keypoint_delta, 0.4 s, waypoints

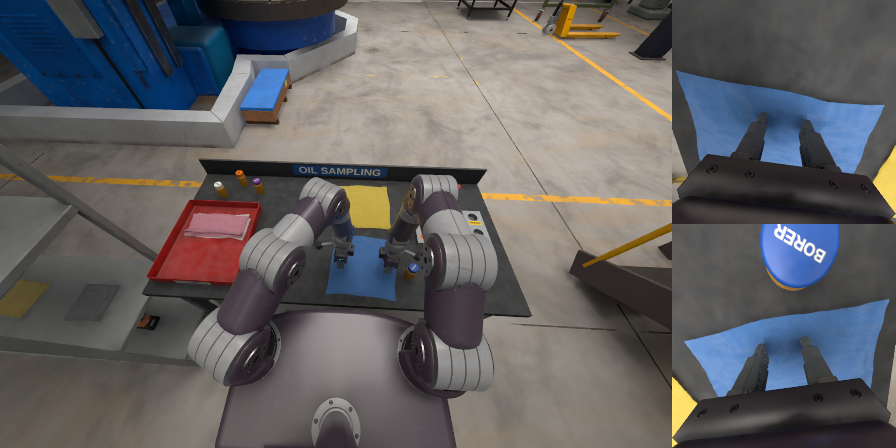R 208 850 385, 0 100 0, -14 0 -99, 46. L 21 851 406, -1 100 -1, 14 1 99, 46. Base. Camera 879, 0 82 57, 100 0 0

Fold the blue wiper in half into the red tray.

R500515499501500501501501501 L500515500501500501501500501
